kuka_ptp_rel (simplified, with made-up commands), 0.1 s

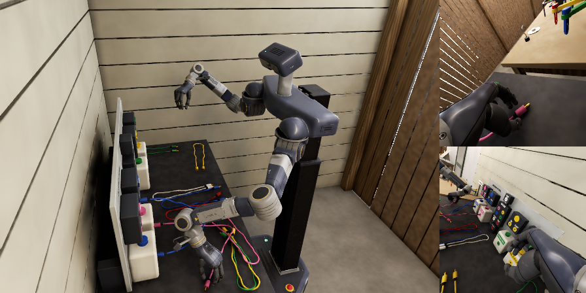R joints 86 73 -45 80 111 -98 -37, 409 -428 333, 12 33 -94, 76 58 30, 24, tips 15 27 124, 24 66 125, 6 67 126, -10 40 66, -21 39 59. L joints 47 78 -112 64 68 -100 165, 458 442 25, 7 15 -99, 76 -65 -4, 27, tips 15 -26 125, 24 -67 126, 6 -67 125, -10 -41 66, -22 -39 59. Torso joints 604. Base. Camera 619 1153 1014, -22 -83 -51, -97 25 2

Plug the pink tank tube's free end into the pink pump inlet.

L: PTP_REL {A1 -0.17, A2 -0.42, A3 -0.08, A4 -0.53, A5 -0.26, A6 0.32, A7 -0.10}
L: GRIP(26.8)
